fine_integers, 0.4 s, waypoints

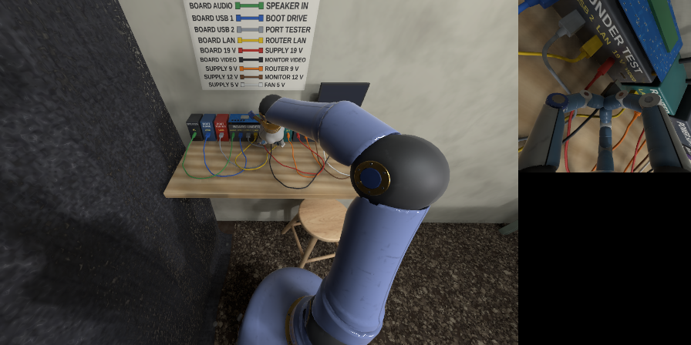R 624 100 42, 61 -6 -79, 26 -93 26, 0, tips 0 -9 133, 6 3 131, -7 6 133. Base. Head 0 44. Camera 22 151 439, 72 0 -69, 0 -100 0
62385,9977,4172,27771,4940,9241,25,0,-894,13302,595,283,13065,-671,577,13339,0,0,0,-10,7668

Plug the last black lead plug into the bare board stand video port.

63403,10018,4133,27809,5201,9372,0,0,-100,12772,-205,-117,12463,423,-229,12419,9,1,-1,-13,7667
